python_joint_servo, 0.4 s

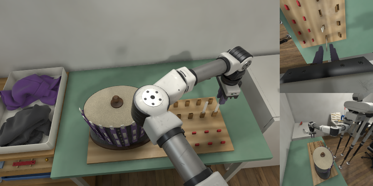R joints -34 99 96 100 82 83 25, 738 -140 152, 0 0 -100, 100 0 0, 22. Torso joints 685. Base. Camera 258 189 868, 61 0 -79, -7 -100 -6
arm.servo_j([-0.588, 1.723, 1.676, 1.740, 1.438, 1.447, 0.436])
arm.gripper.move(0.022)
torso.move(0.685)
base.move(0.000, 0.000, 0.000)

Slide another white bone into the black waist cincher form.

arm.servo_j([-0.586, 1.722, 1.677, 1.740, 1.439, 1.446, 0.435])
arm.gripper.move(0.002)
